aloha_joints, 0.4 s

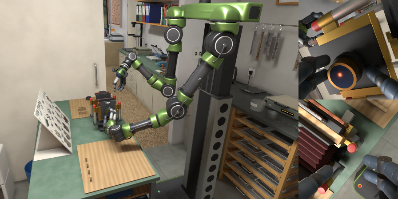R joints 33 -5 137 46 -99 125, 433 -330 1111, 26 0 -97, -74 -64 -20, 42, tips 0 -30 145, 12 29 146, -12 29 147. L joints -21 22 46 84 -54 -135, 533 -184 1004, -13 -94 31, 47 -33 -82, 50, tips 0 34 145, 12 -33 146, -12 -33 146. Torso joints 747. Base. Camera 780 1023 1605, -37 -85 -38, -92 38 4
[-0.363, 0.383, 0.809, 1.475, -0.944, -2.364, 0.40, 0.000, 0.034, 0.145, 0.012, -0.033, 0.146, -0.012, -0.033, 0.146, 0.568, -0.084, 2.392, 0.800, -1.727, 2.190, 0.33, 0.000, -0.030, 0.145, 0.012, 0.029, 0.146, -0.012, 0.029, 0.147, 0.747, 0.000, 0.000, 0.000]

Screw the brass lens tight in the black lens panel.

[-0.368, 0.352, 0.863, 1.344, -1.288, -1.329, 0.40, 0.000, 0.034, 0.145, 0.012, -0.033, 0.146, -0.012, -0.034, 0.146, 0.568, -0.084, 2.392, 0.800, -1.726, 2.189, 0.33, 0.000, -0.029, 0.145, 0.012, 0.028, 0.146, -0.012, 0.029, 0.147, 0.747, 0.000, 0.000, 0.000]
